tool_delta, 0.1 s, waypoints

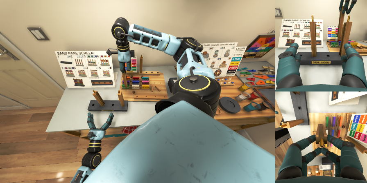R -69 389 436, 0 100 1, 1 -1 100, 20, tips 19 -17 130, 19 19 131, -19 5 126, -19 -5 126. L -224 551 197, 1 -9 100, 100 0 -1, 112, tips 19 66 131, 19 -66 131, -19 -66 131, -19 66 131. Base. Head -49 55. Camera 660, 0 82 57, 100 0 0

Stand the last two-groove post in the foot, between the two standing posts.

R549436517502501500486t500518493i500470486m500487493r500513493 L500500500500500500500r500500500 B500499501 E502497
